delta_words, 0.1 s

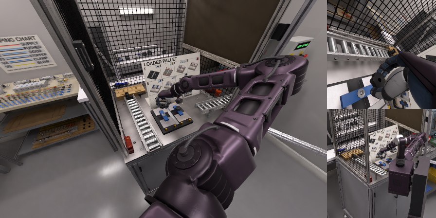R -9 397 457, -13 99 7, -90 -15 42, 30, tips 13 17 104, 20 60 105, 5 60 105, -8 36 47, -18 35 43. Base. Head -60 43. Camera 516, 0 68 73, 100 1 0

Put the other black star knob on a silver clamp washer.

R left 5 down 2 away 3 tipaway 0 close 15t501509498i499496499m500496499r500499501l500500500 B493503492 E500500
